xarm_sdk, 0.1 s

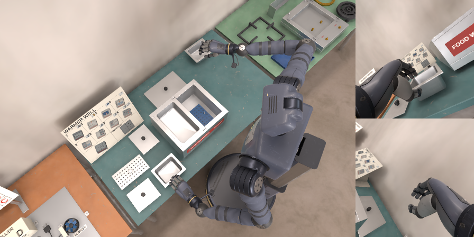R 537 -391 342, 64 15 -75, 71 24 66, 24, tips 15 28 124, 21 66 125, 4 66 125, -12 67 121, -27 69 109. L 372 272 91, 66 -25 -70, -66 25 -71, 36, tips 15 -22 124, 21 -72 125, 4 -72 125, -12 -73 122, -28 -75 109. Base. Camera 157 508 1737, 22 -32 -92, -89 -46 -5
right.set_servo_cartesian([537.2, -390.6, 341.9, 138.6, 2.7, 106.1])
right.set_gripper_position(209)
right.move_thumb(14.8, 27.6, 123.8)
right.move_index(20.6, 66.3, 125.2)
right.move_middle(4.3, 66.1, 124.7)
right.move_ring(-12.2, 66.6, 121.2)
right.move_little(-27.1, 69.1, 108.9)
left.set_servo_cartesian([371.8, 272.1, 91.5, -134.8, -0.1, -110.7])
left.set_gripper_position(317)
left.move_thumb(14.9, -21.5, 123.9)
left.move_index(21.1, -72.4, 125.2)
left.move_middle(4.2, -72.2, 125.2)
left.move_ring(-12.5, -73.0, 122.0)
left.move_little(-27.5, -75.0, 109.4)
base.move(0.0, 0.0, 0.0)

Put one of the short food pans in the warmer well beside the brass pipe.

right.set_servo_cartesian([537.6, -390.4, 341.7, 138.7, 2.7, 106.2])
right.set_gripper_position(210)
right.move_thumb(14.6, 26.9, 123.9)
right.move_index(20.4, 66.3, 125.3)
right.move_ring(-12.2, 66.7, 121.2)
right.move_little(-27.1, 69.2, 108.9)
left.set_servo_cartesian([385.3, 268.3, 75.3, -135.3, -0.2, -111.1])
left.move_thumb(15.0, -21.3, 123.9)
left.move_index(20.6, -72.4, 125.2)
left.move_little(-27.5, -75.4, 109.6)
